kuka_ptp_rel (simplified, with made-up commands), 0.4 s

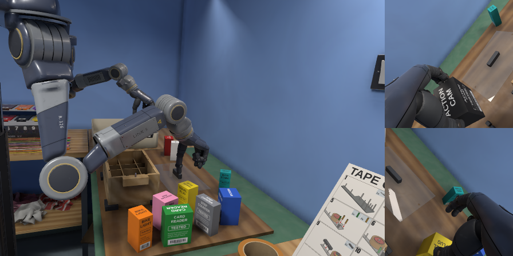R joints 57 24 -61 105 33 -78 -7, 482 -175 156, 0 9 -100, 93 38 3, 68, tips 15 5 124, 24 88 125, 7 88 125, -10 40 66, -21 39 59. L joints 84 60 -89 124 51 -69 16, 424 248 232, 6 4 -100, -95 32 -5, 69, tips 15 -5 125, 23 -89 125, 6 -89 125, -10 -42 56, -22 -42 51. Torso joints 670. Base. Camera 172 -905 462, 38 90 -22, 92 -38 8

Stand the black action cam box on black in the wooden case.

R: PTP_REL {A1 -8.30, A2 7.64, A3 6.39, A4 -10.02, A5 -13.63, A6 1.58, A7 22.18}
L: PTP_REL {A1 -5.84, A2 0.19, A3 -4.86, A4 5.46, A5 4.14, A6 4.08, A7 -10.80}
L: GRIP(54.0)
